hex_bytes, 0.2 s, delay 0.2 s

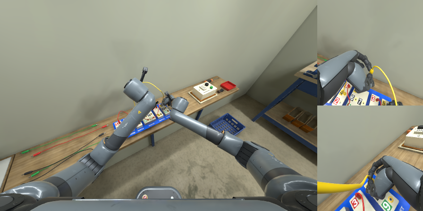R 28 554 532, -68 69 26, 49 16 86, 0, tips 17 34 107, 24 48 107, 6 45 63, -14 43 56. L -96 394 480, 41 70 58, 89 -16 -43, 0, tips 17 -36 108, 25 -56 110, 6 -45 64, -14 -44 56. Base. Head 0 48. Camera 623, 0 74 67, 100 0 0

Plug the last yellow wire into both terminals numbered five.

7FC80080E800800800FFF800800800800800800800800800800800800800800800800800800FFF800800800800800800800800800800800800800800800800800
